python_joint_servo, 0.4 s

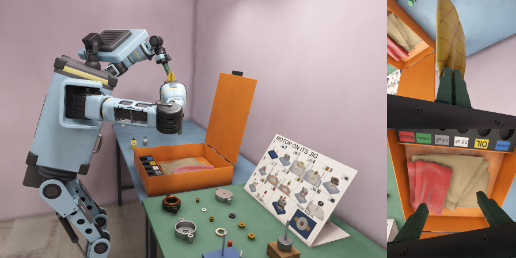R joints 103 38 -74 116 85 -99 58, 439 -135 261, 10 5 -99, -32 95 2, 81. L joints 130 54 -74 85 101 -99 -11, 536 327 494, 34 -24 -91, 72 68 9, 3. Torso joints 463. Base. Camera 52 -1368 642, 35 89 -28, 93 -36 5
right.servo_j([1.797, 0.655, -1.292, 2.020, 1.492, -1.722, 1.018])
right.gripper.move(0.081)
left.servo_j([2.277, 0.939, -1.288, 1.485, 1.761, -1.734, -0.198])
left.gripper.move(0.003)
torso.move(0.463)
base.move(0.000, 0.000, 0.000)

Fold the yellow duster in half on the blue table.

right.servo_j([1.815, 0.598, -1.319, 2.058, 1.414, -1.641, 0.992])
left.servo_j([2.305, 0.923, -1.321, 1.452, 1.758, -1.781, -0.428])
left.gripper.move(0.004)
